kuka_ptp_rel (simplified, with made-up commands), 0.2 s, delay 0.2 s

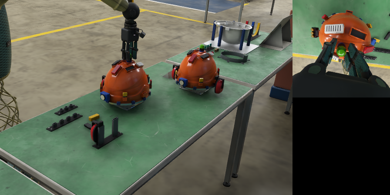R joints 136 -1 11 79 -8 -57 56, 870 -114 265, 0 0 -100, -68 -73 0, 36. Torso joints 586. Base. Camera 950 -1878 875, 1 90 -43, 100 1 5

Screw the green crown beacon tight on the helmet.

PTP_REL {A1 -1.21, A2 3.29, A3 4.58, A4 -0.02, A5 -6.39, A6 -1.31, A7 -19.94}
